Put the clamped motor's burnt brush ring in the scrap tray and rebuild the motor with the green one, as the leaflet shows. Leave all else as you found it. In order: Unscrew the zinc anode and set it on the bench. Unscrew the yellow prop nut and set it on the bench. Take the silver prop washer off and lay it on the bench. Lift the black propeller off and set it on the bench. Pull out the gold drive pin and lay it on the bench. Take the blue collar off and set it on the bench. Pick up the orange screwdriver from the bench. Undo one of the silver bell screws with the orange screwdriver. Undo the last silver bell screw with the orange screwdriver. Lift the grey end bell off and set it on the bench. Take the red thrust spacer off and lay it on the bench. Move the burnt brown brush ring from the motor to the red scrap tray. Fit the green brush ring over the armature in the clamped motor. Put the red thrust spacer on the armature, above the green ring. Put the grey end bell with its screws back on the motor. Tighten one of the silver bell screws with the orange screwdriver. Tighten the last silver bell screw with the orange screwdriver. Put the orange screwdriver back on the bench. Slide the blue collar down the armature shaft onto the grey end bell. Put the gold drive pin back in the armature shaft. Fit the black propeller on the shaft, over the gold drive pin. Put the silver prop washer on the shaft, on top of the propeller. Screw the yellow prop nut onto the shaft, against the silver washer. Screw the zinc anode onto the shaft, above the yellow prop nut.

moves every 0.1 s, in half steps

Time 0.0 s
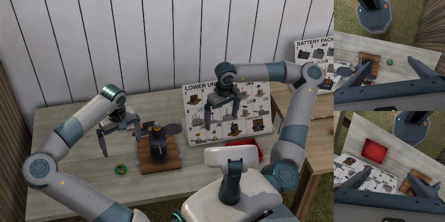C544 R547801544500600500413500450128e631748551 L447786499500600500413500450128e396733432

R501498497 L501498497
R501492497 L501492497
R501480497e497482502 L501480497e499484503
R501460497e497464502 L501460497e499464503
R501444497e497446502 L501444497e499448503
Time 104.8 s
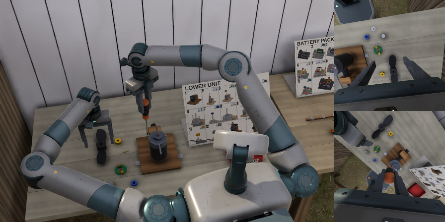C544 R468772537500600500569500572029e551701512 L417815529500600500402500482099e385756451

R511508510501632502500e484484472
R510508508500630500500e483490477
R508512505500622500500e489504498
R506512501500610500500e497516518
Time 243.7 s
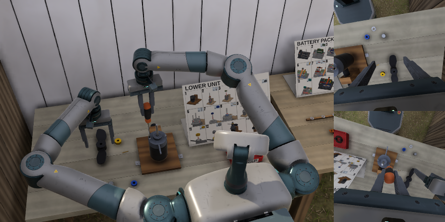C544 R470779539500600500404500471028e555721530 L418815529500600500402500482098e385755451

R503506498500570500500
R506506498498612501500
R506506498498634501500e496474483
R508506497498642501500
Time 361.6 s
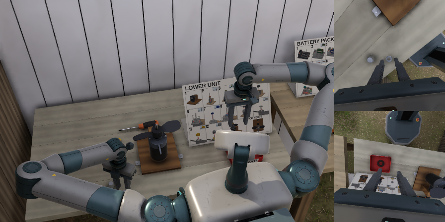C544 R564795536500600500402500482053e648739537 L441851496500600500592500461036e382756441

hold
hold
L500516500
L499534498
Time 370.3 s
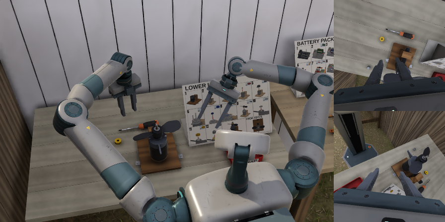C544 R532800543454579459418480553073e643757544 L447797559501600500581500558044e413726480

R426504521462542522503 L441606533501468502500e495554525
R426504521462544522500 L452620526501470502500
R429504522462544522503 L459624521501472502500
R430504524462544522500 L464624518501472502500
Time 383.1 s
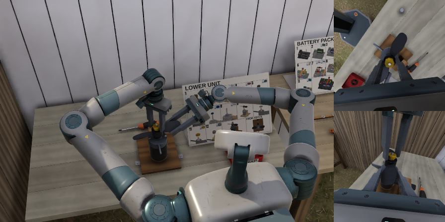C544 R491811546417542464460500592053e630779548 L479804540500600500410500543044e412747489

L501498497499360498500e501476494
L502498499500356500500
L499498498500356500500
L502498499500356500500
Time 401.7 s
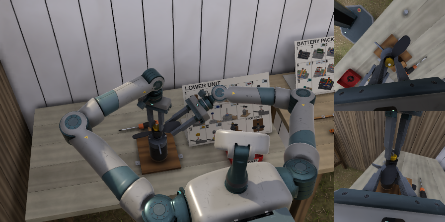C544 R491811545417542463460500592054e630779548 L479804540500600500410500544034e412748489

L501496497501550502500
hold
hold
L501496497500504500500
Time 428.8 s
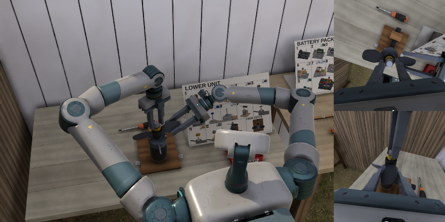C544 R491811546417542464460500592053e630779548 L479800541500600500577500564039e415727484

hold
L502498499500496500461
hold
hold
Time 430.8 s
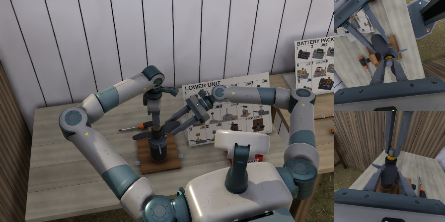C544 R491811546417542464460500592054e630779548 L479800541500600500486500401028e412741488

L501498497500640500500e502524511
L501496497501640502500
L501496497501640502500
L501496497501642502500
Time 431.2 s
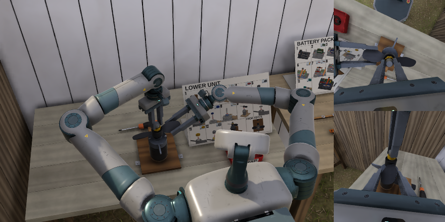C544 R491811546417542464460500592054e630779548 L479801541500600500425501434028e412745489

L499496498501642502500
L499496498501640502500e504522510
L501496497501640502500
L501496497501634502500
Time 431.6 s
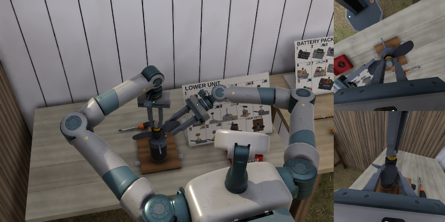C544 R491811546417542464460500592054e630779548 L479801541501600500402500519028e412749490

L501496497501600502500
L499496498500556500500
hold
hold
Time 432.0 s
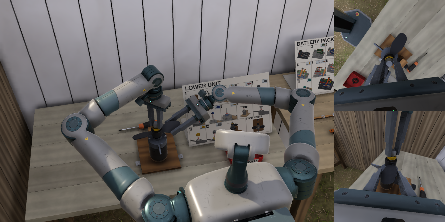C544 R491811546417542464460500592053e630779548 L479801541501600500414501551028e412752491

hold
L501496497501500502500
L501496497501500502511
hold
hold
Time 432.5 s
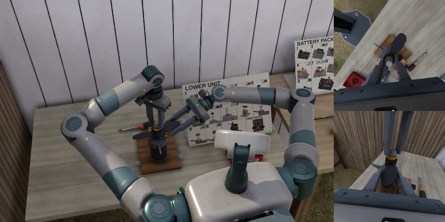C544 R491811546417542464460500592053e630779548 L479800541500600500414500551039e412751491

hold
L501500497500494500500
L501498497500458500500e502490499
L501498497500414500500
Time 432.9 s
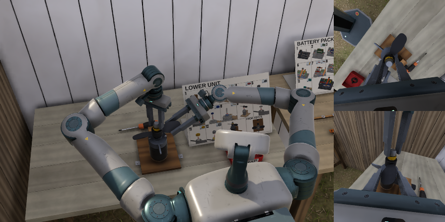C544 R491811546417542464460500592054e630779548 L479800541500600500411500546039e412751491

L501498497500376500500
L501498497500360500500
L501498497499356498500e502478496
L501498497499356498500
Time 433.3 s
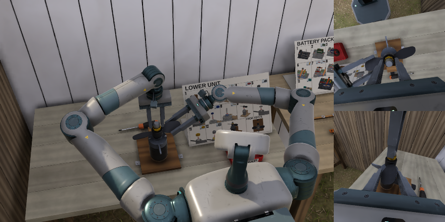C544 R491811546417542464460500592054e630779548 L479800541500600500403500474039e412748490

L501498497501356497500
L501498497500356500500
L501498497500356500500e505476497
L501498497500356500500
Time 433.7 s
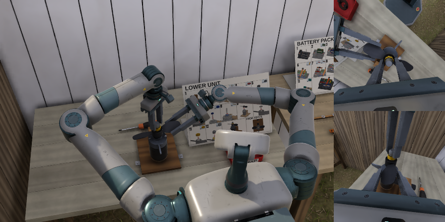C544 R491811546417542464460500592054e630779548 L479800541500600500445500416039e412744489

L502498496502356499500
L501498497502356499500
L501498497500356500500e504476495
L502498499499356498500
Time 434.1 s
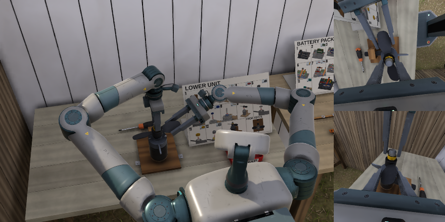C544 R491811546417542464460500592054e630779548 L479800540500600500535500406039e413739487

L502498499500356500500
L502498499502354499500e507470493
L499498498500354500500
L501498497500356500500
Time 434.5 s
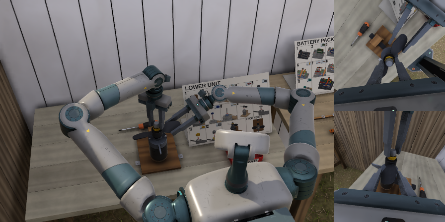C544 R491811546417542464460500592054e630779548 L479800541500600500593500464039e414734486

L501498497500356500500
L502496499502356499500e510468494
L501498497502356499500
L499498498500360500500
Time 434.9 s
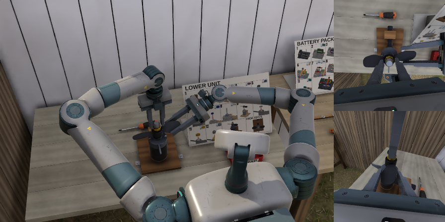C544 R491811546417542464460500592054e630779548 L479800541500600500589500545039e415729484

L501498497500398500500
L501498497500442500500
L501498497
L501498497500496500461
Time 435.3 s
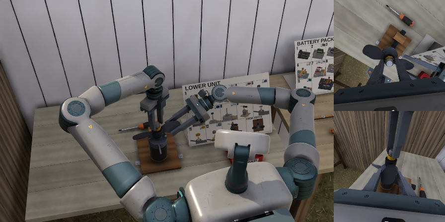C544 R491811546417542464460500592054e630779548 L479800541500600500561500580039e416726483

hold
hold
hold
L501498497500506500500
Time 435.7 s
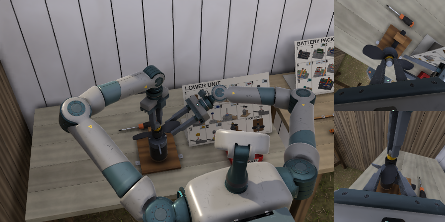C544 R491811546417542464460500592053e630779548 L479800541500600500561500580028e416726484

L501498497500540500500
L501498497500584500500e495520508
L501498497500620500500
L501498497500636500500
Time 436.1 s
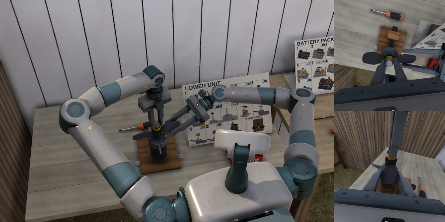C544 R491811546417542464460500592054e630779548 L479800541500600500590500543028e415728484

L501498497500640500500
L501498497500640500500e493536512
L501498497500640500500
L501498497500640500500
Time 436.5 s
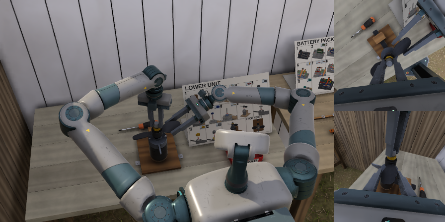C544 R491811546417542464460500592054e630779548 L479800541500600500597500474028e414734486

L501498497500640500500e496528509
L501498497500640500500
L501498497500640500500
L501496497500640500500
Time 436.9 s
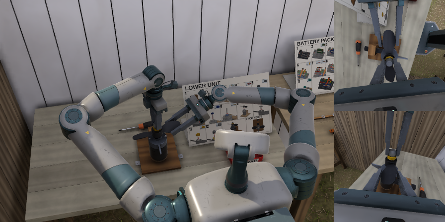C544 R491811546417542464460500592054e630779548 L479800541500600500548500412028e413738487

L501496497500640500500e499528510
L500496496500640500500
L500496496500640500500
L501496497500640500500
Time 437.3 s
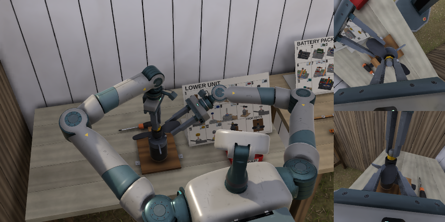C544 R491811546417542464460500592054e630779548 L479801541500600500460500408028e412743488

L501496497500640500500e501524509
L501496497501640502500
L501496497501640502500
L501496497501640502500
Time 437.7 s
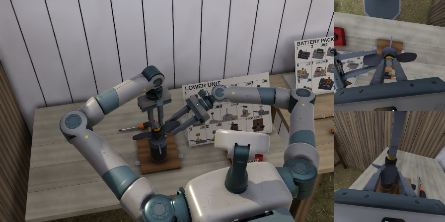C544 R491811546417542464460500592054e630779548 L479801541500600500406500466028e412747489

L499496498500640500500e503520508
L501496497500636500500
L501496497500602500500
hold
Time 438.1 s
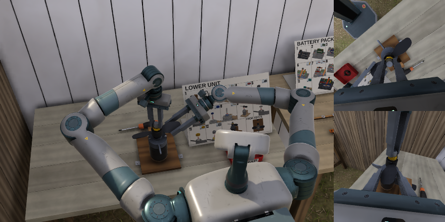C544 R491811545417542463460501592054e630779548 L479800541501600500406501534027e412750490

hold
L501496497501508502500
hold
hold
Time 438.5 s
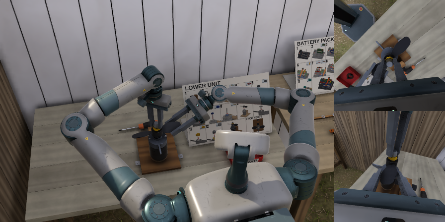C544 R491811545417542463460501592054e630779548 L479800541500600500407500538027e412751490

L501496497500504500512
hold
hold
hold
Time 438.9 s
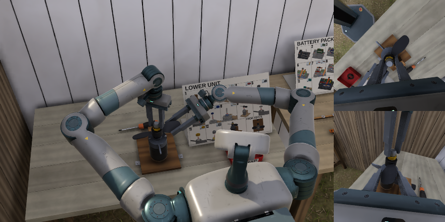C544 R491811546417542464460500592054e630779548 L479800541500600500408500539039e412750490

R507494500503500501512
R520488506
R543476515 L501490497
R569464527500500500500 L502472499
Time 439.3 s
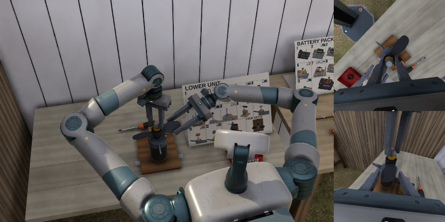C544 R495809547417542464460499592066e632779548 L478800541500600500408500539039e412750490

R585458529502498499500 L494448494500496500503e502462492
R588458519505494497500 L479426485500488500500e493436474
R580468506512486492500 L453424471500476500507e474436452
R567476493519478488500 L421444455500462500500e452458433
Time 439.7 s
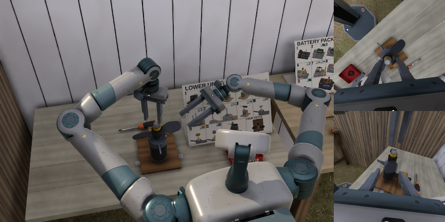C544 R510803551419546463456497590066e642775544 L474789538500600500405500532049e411742486

R555486486525472487500 L400468443500450500507
R550492482528468484500 L386484437500444500500
R551494479530466483500 L382488435500442500507e430504405
R554494477531466482500 L385488436500444500500e436490396
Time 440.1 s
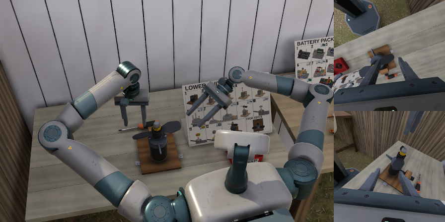C544 R518802549431558458441487579066e644770544 L456786528500600501400500500063e399740472

R556492476530466483500 L387486435498444501506e443484392
R557492478530466483500 L387486435498444501500
R555492479530466483500 L387486435498442501507
R556492481529466482500 L386488437500444500500
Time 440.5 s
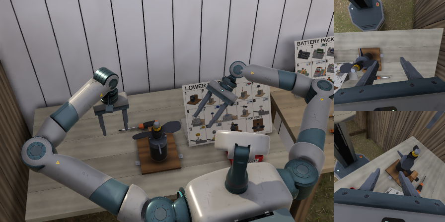C544 R528801545445572457425481564066e644763544 L437784518500600501405500468076e390739453

R554492480529466482500e494456499 L394490442500448500504
R556492481530468483500e498456497 L410490448500454500500
R556492481530468483500 L435492461498466501500
R557492482531466482500 L463494476498480501500
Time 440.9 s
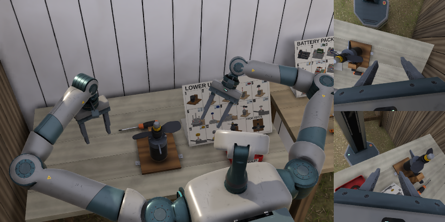C544 R536800542458582461414479547066e644756543 L423783510501600501415501447080e384742439

R559492484530466483500
R559492484530466483500
R557490485530468483500
R556488483530468483500
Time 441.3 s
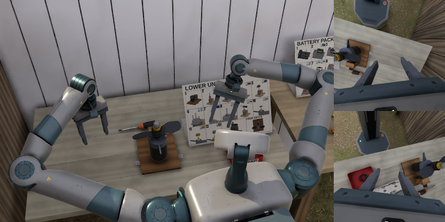C544 R545799540473591469405481526066e645750541 L421783510500600500417500444080e383743438

R556488483530466483500
R557488485530466483500e502464489
R555488486530466483500
R555488486530468483500
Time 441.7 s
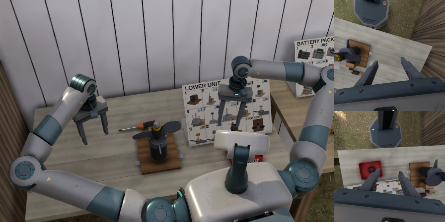C544 R555797538488598484401489502066e646744539 L421783509500600500417500444080e384743438

R554488487529468482500
R552488485529468482500
R543488489524474485500
R528492492
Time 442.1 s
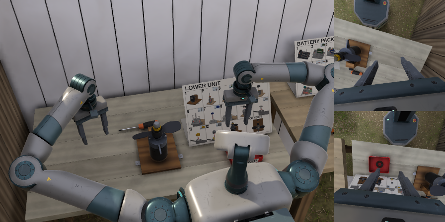C544 R563795536499600499401499484066e648740537 L421782509500600500417500444080e384743438

R514496496507492496500
hold
hold
R502498499
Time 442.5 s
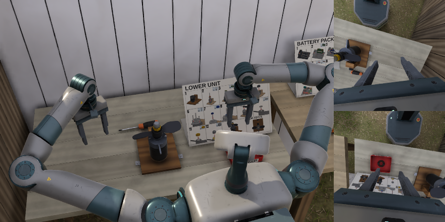C544 R564795536500600501402500482066e648739537 L421783509500600500417500444080e384743438

hold
hold
L503498498
hold
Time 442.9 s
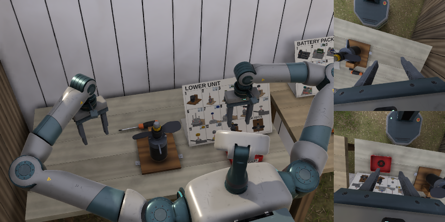C544 R564795536500600500402500482066e648739537 L421783509500600500417500444080e384743438

hold
hold
hold
hold
